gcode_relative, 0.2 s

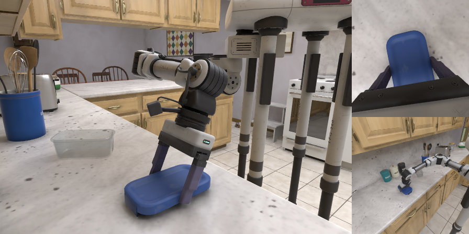R 376 587 22, 31 29 -91, 71 -71 1, 97. Camera 299 982 266, 15 -96 -25, -99 -15 -1

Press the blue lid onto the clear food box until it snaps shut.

G91 G1 X0.0 Y0.0 Z11.1 A0.0 B0.0 C0.0 S90.1
